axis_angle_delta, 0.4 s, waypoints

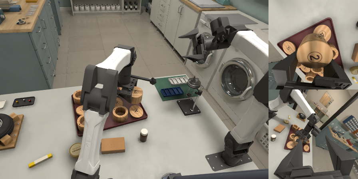R 382 -133 377, 19 96 -22, 66 4 75, 75. L 419 50 99, 7 -1 -100, -86 50 -7, 73. Camera -159 224 690, 71 -22 -67, -24 -97 6

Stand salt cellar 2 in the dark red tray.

right position: -0.7 -1.0 2.5; rotation: 0.24 -0.84 -0.49 3.4
left position: 3.1 0.4 -1.0; rotation: 0.04 0.14 0.99 14.2; gripper: 6.6
